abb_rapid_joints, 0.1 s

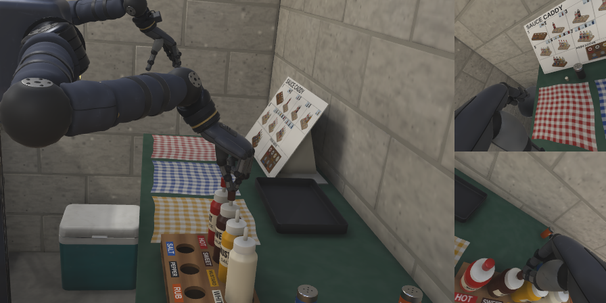R joints 114 101 -119 138 -131 72 -114, 391 -399 211, 2 -1 -100, 93 -38 3, 0, tips 14 45 124, 18 54 126, 6 44 66, -10 42 59, -21 41 53. L joints 59 88 -44 132 67 -85 63, 428 378 302, 0 -1 -100, -94 -34 0, 96, tips 15 12 123, 21 -106 124, 4 -106 125, -13 -107 122, -28 -104 102. Torso joints 791. Base. Camera 33 -1267 605, 35 88 -33, 94 -34 9
T_ROB_R: MoveAbsJ [114.4,101.1,-119.0,138.4,-131.1,72.4,-113.9], vmax, fine, tool0;
T_ROB_R: g_MoveTo 0.0;
T_ROB_R: Set_thumb [14.2,44.9,124.3];
T_ROB_R: Set_index [18.2,54.4,126.2];
T_ROB_R: Set_middle [6.4,44.2,65.9];
T_ROB_R: Set_ring [-9.9,41.9,58.6];
T_ROB_R: Set_little [-21.4,41.1,53.2];
T_ROB_L: MoveAbsJ [59.4,88.2,-44.3,132.5,66.6,-84.7,62.8], vmax, fine, tool0;
T_ROB_L: g_MoveTo 96.0;
T_ROB_L: Set_thumb [15.1,12.0,123.1];
T_ROB_L: Set_index [21.1,-105.7,124.2];
T_ROB_L: Set_middle [4.0,-106.2,125.3];
T_ROB_L: Set_ring [-12.5,-106.9,121.5];
T_ROB_L: Set_little [-28.1,-104.4,102.2];
Set_torso [790.7];
Set_base [0.0,0.0,0.0];

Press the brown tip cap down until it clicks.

T_ROB_R: MoveAbsJ [113.0,100.4,-121.2,136.9,-132.6,70.2,-113.0], vmax, fine, tool0;
T_ROB_R: Set_thumb [17.0,63.3,116.2];
T_ROB_R: Set_index [20.1,33.4,117.1];
T_ROB_R: Set_middle [6.4,44.2,64.5];
T_ROB_R: Set_ring [-10.0,42.1,58.3];
T_ROB_R: Set_little [-20.9,41.2,53.1];
Set_torso [789.6];
